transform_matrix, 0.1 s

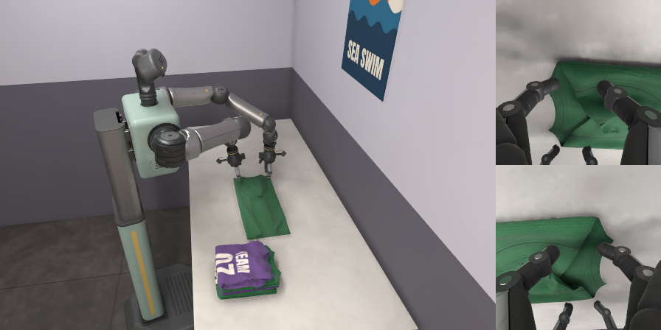R 474 150 842, 16 -3 -99, 25 97 1, 43, tips 0 -31 145, 23 101 130, 0 29 146, -23 100 131. L 627 109 842, -5 0 -100, -25 -97 1, 42, tips 0 31 145, 23 -103 129, 0 -29 146, -23 -103 129. Base. Camera -90 -1349 1939, 32 78 -54, 92 -39 -1
right matrix: -0.955 0.250 0.162 0.474 0.248 0.968 -0.035 0.150 -0.165 0.007 -0.986 0.842; gripper: 0.043; thumb: 0.000 -0.031 0.145; index: 0.023 0.101 0.130; middle: 0.000 0.029 0.146; ring: -0.023 0.100 0.131
left matrix: 0.967 -0.249 -0.052 0.627 -0.249 -0.968 0.005 0.109 -0.052 0.008 -0.999 0.842; gripper: 0.042; thumb: 0.000 0.031 0.145; index: 0.023 -0.103 0.129; middle: 0.000 -0.029 0.146; ring: -0.023 -0.103 0.129
base: 0.000 0.000 0.000

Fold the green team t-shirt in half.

right matrix: -0.955 0.250 0.162 0.474 0.247 0.968 -0.034 0.151 -0.166 0.008 -0.986 0.832; thumb: 0.000 -0.030 0.144; index: 0.023 0.103 0.130; middle: 0.000 0.030 0.146; ring: -0.023 0.104 0.128
left matrix: 0.967 -0.250 -0.042 0.627 -0.250 -0.968 0.009 0.109 -0.043 0.002 -0.999 0.833; gripper: 0.043; index: 0.023 -0.104 0.128; middle: 0.000 -0.030 0.146; ring: -0.023 -0.104 0.128
